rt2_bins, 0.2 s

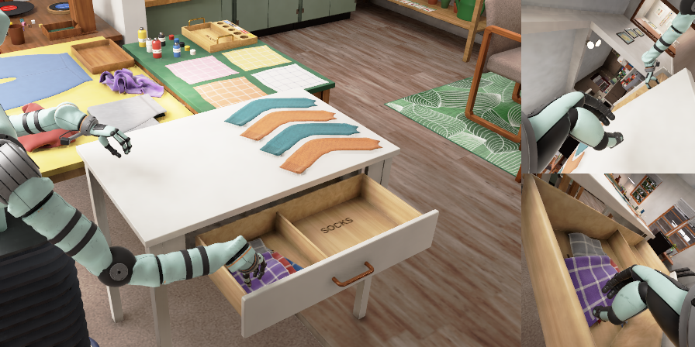R 577 -370 761, 2 1 -100, 89 45 3, 25, tips 13 21 104, 17 58 105, 3 58 105. L 421 135 953, 38 -43 -82, -53 63 -57, 22, tips 13 -22 104, 18 -56 105, 4 -56 105. Base. Camera -36 -1324 1853, 46 70 -55, 84 -54 2

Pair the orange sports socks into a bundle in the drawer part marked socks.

0 125 125 133 127 129 128 179 128 128 128 128 128 128 128 128 128 128 128 128 128 128 128 185 128 128 128 128 128 128 128 128 128 128 128 128
